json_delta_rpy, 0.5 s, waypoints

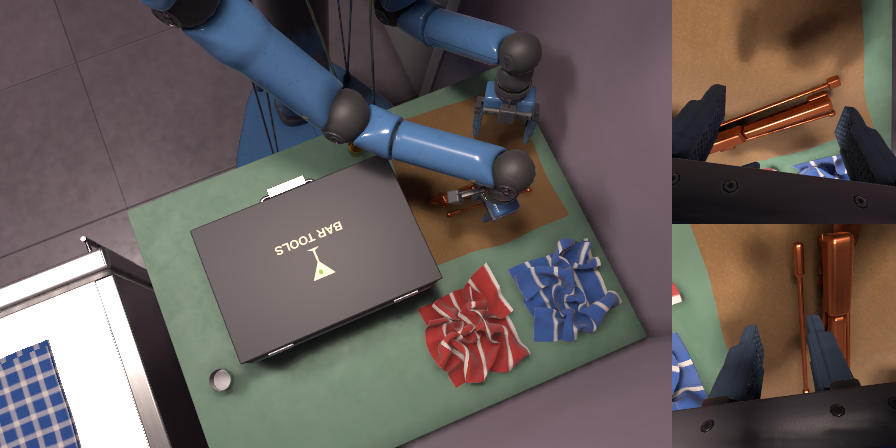R 483 201 73, 2 0 -100, -100 -2 -2, 38. L 351 298 93, 31 -4 -95, 55 83 14, 94. Base. Camera 674 -210 1339, -21 8 -97, 37 93 0

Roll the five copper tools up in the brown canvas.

{"right": {"position": {"x": 36.4, "y": -20.3, "z": 1.0}, "rotation": {"roll": -0.2, "pitch": 1.1, "yaw": 0.0}, "grip": 0.45}, "left": {"position": {"x": 19.3, "y": 0.8, "z": -2.0}, "rotation": {"roll": 7.8, "pitch": 2.3, "yaw": -16.0}, "grip": 0.89}, "base": {"forward": 0.2, "left": 0.2, "turn_left": 0.0}}
